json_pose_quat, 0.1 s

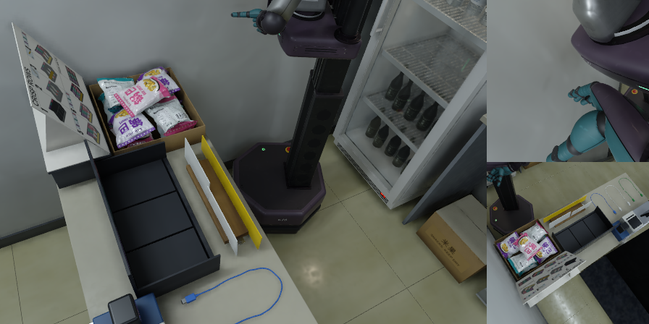R 272 18 1203, 71 -61 -35, -70 -61 -37, 96, tips 15 -12 123, 21 106 124, 4 106 125, -13 107 122, -28 104 102. Base. Camera 379 1244 1896, -8 -63 -77, -100 4 8
{"arm": {"position": [0.272, 0.018, 1.203], "rotation": [0.085, 0.696, -0.436, 0.564], "gripper": 0.096, "thumb": [0.015, -0.012, 0.123], "index": [0.021, 0.106, 0.124], "middle": [0.004, 0.106, 0.125], "ring": [-0.013, 0.107, 0.122], "little": [-0.028, 0.104, 0.102]}, "base": [0.000, 0.000, 0.000]}

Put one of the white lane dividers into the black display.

{"arm": {"position": [0.271, 0.017, 1.203]}, "base": [0.001, 0.002, 0.004]}
